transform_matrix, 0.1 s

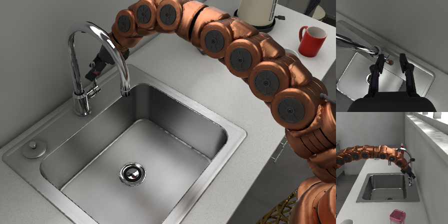R 683 -492 1035, 57 -13 -81, -22 -97 0, 40. Camera 604 276 1715, -14 -65 -75, -99 14 6
matrix: 0.793 -0.223 0.567 0.683 -0.183 -0.975 -0.127 -0.492 0.581 -0.003 -0.814 1.035; gripper: 0.040

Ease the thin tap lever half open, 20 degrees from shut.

matrix: 0.789 -0.224 0.571 0.685 -0.182 -0.974 -0.131 -0.490 0.586 0.000 -0.810 1.035
